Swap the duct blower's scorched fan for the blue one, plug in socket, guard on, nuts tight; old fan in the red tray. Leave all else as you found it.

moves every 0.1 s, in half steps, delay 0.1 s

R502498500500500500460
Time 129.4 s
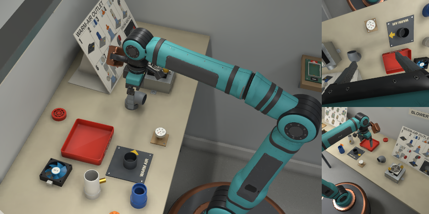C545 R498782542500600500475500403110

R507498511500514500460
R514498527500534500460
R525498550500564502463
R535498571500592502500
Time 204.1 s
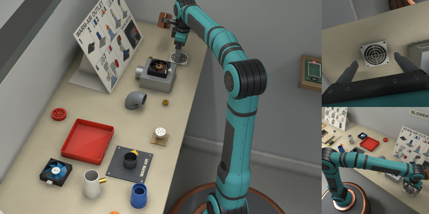C545 R544813656500600500477500403104

R464398437
R450424414
R437454395
R431478389
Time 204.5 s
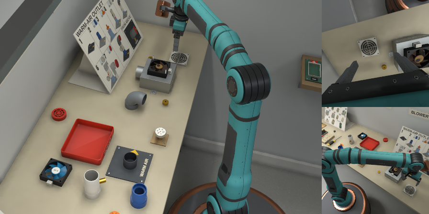C545 R538799646500600501477501403104

R431494389
R437502393
R448508410
R459514429
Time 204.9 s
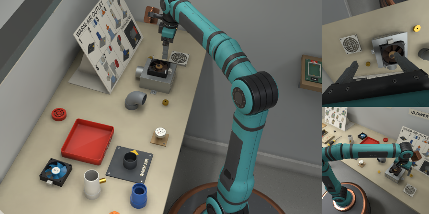C545 R526798627501600501477501403104

R471526450
R478538464
R489550479
R495554490
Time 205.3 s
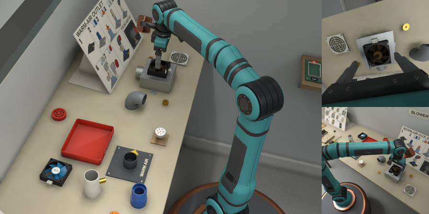C545 R521805618500600500477501403104

R500552496
R500544496
R502528496
R502514498
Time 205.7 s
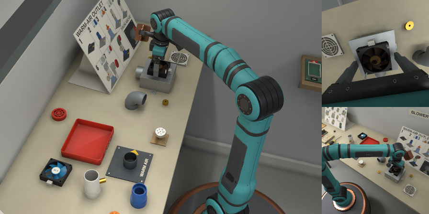C545 R520813618500600500477500403104

hold
hold
R500496498
R500496498500500500460
R500496498500500500460
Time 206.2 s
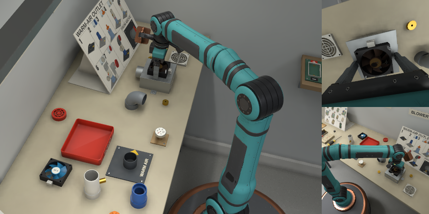C545 R520814618500600500477500403104

R502498498500500500460
R502498496500500500460
R502498496500500500490
R502498496500500500490
R502498496500500500490
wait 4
R502484498
R502472498
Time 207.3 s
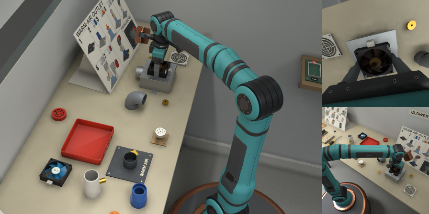C545 R520814618500600500477500403082

R502458498
R502454496
R502464496
R502468498
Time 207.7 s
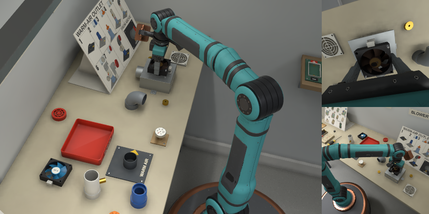C545 R520809618500600500477500403082

hold
R502482498502500502500
hold
hold
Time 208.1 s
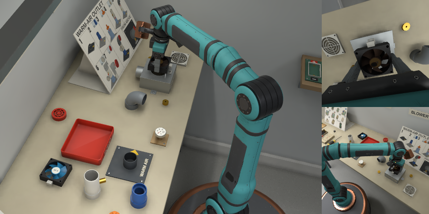C545 R520807618501600499477499403082

R500478498
R500466498
R502452498
R498446494504502502500
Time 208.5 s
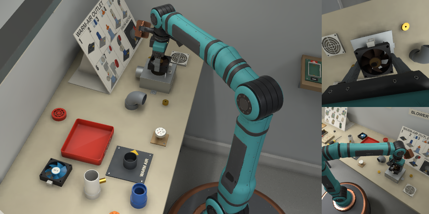C545 R520805618501600499477499403082

R484446471504510502500
R462454443502518500500
R442478416500530500500
R433488401500536500500
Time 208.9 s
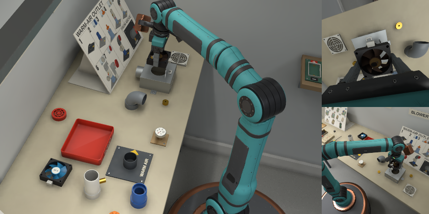C545 R517796613500600500471500404082

R429496393500544500500
R427492391500546502500
R427494389498550502500
R427498391498550502500
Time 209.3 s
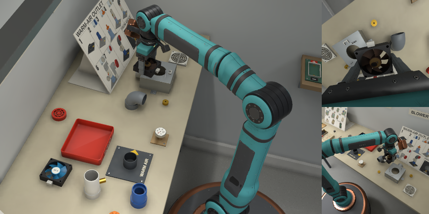C545 R502796592500600501444501417082

R427498391498552500500
R425498391500554500500
R425498391500554502500
R425498391500554502500
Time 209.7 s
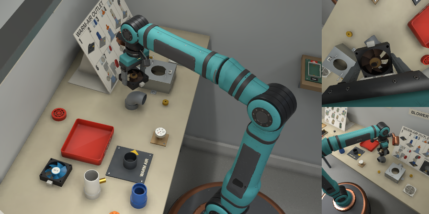C545 R490796574501600501421501439082

R427498391498554502500
R427498391498556500500
R425500391498554500500
R425504391498554502500
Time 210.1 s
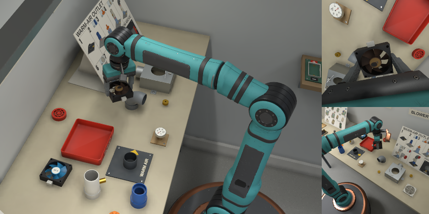C545 R477796555501600501405501468082

R425512393498552502500
R427520393498550502500
R431536399498548500500
R436552405498546500500
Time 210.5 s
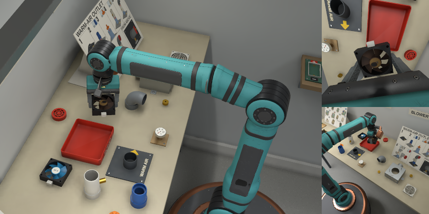C545 R465798539500600500400500495082

R447570422500542500500
R460582441500536500500
R476576464500526502500
R491560483
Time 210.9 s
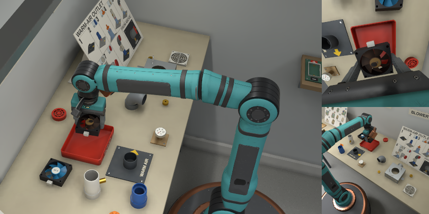C545 R456812525500600501402500521082

R498532494498506502500
hold
hold
hold
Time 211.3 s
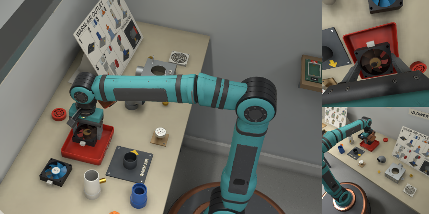C545 R456816524500600500403500524082

hold
hold
R502498502
hold
R502498502
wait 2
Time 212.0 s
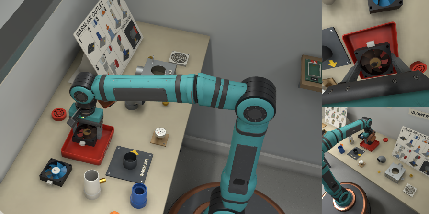C545 R456817524500600500403500524082

R502516500
R502536500
R502552500
R502552500
R502540500
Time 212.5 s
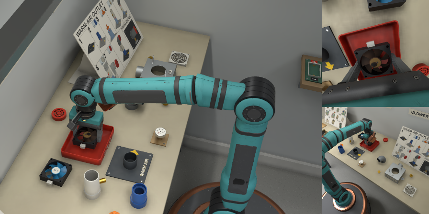C545 R455824525500600500403500524082

R504530498
hold
R502506498
R502502500
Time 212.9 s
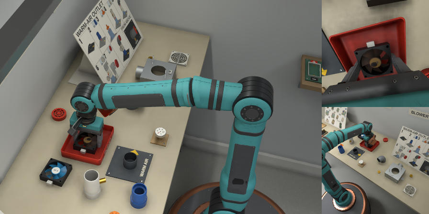C545 R456828524500600500403500523082

hold
hold
R502500500502500500513
R502498500
hold
